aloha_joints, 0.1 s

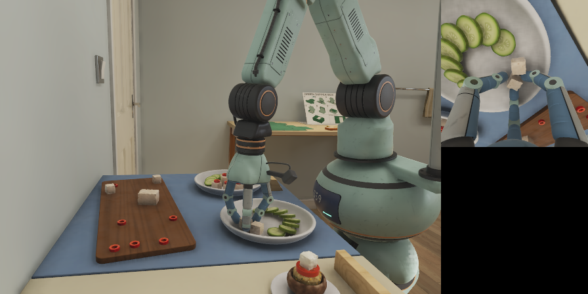R joints -27 28 121 -8 25 19, 357 189 26, 1 0 -100, 97 25 0, 27, tips 0 -22 146, 19 10 147, -19 10 147. Torso joints 291. Base. Camera 525 780 309, -17 -96 -20, -98 17 3
[-0.468, 0.495, 2.111, -0.142, 0.430, 0.338, 0.19, 0.000, -0.022, 0.146, 0.019, 0.010, 0.147, -0.019, 0.010, 0.147, 0.291, 0.000, 0.000, 0.000]

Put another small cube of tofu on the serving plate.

[-0.468, 0.495, 2.111, -0.141, 0.430, 0.337, 0.22, 0.000, -0.023, 0.146, 0.021, 0.011, 0.147, -0.021, 0.012, 0.147, 0.291, 0.000, 0.000, 0.000]
